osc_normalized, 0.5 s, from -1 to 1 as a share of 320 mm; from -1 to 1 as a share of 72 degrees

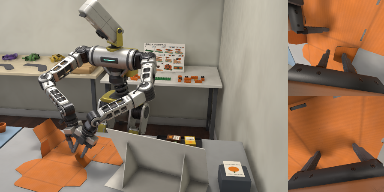R 453 -14 17, -1 23 -97, -100 -5 0, 102. L 563 65 53, 13 -41 -90, 0 91 -42, 38. Base. Camera 1627 873 853, -86 -37 -36, -39 92 0

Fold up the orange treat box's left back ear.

[0.000, 0.000, 0.000, 0.000, 0.000, 0.000, -0.85, -0.123, 0.056, 0.066, 0.079, 0.005, 0.010, 0.19, 0.000, 0.000, 0.000]
